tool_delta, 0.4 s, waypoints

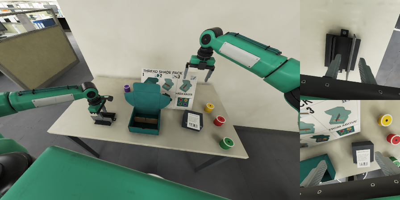R 268 337 501, 0 100 0, 97 0 -24, 110. L -314 550 396, 0 100 0, -13 0 -99, 40. Base. Head 14 46. Camera 650, 0 72 69, 100 0 0

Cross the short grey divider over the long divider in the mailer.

R500500500500500500500 L451506502500499500500 B500500500
